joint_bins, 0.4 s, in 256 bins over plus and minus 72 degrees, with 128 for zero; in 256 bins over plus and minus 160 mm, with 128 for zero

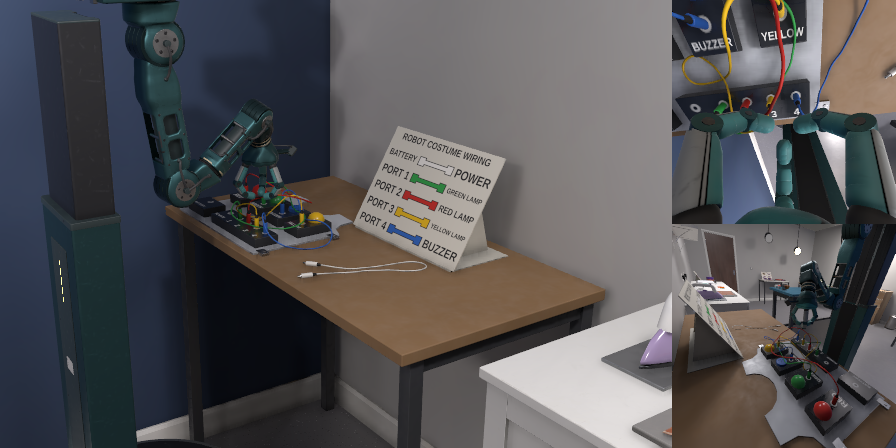R joints -4 0 130 30 -102 144, 370 74 121, -4 -1 -100, -58 -82 3, 26, tips 0 -21 137, 18 10 136, -19 11 137. Torso joints 769. Base. Camera -655 -1921 825, 50 80 -33, 85 -53 0

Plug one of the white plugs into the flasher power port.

166 131 120 136 117 106 44 128 128 128 128 128 128 128 128 128 128 128 128 128
